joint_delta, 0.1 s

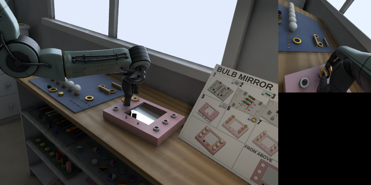R joints 29 18 77 37 -84 -75, 596 -138 53, 1 2 -100, 70 71 2, 15, tips 22 32 129, 23 79 131, 8 54 76, -14 52 67. Torso joints 691. Base. Camera -21 -716 498, 69 58 -43, 67 -74 9

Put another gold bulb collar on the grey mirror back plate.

R499499498500503499485t501507498i501492497m500500500r500499501 B500500500
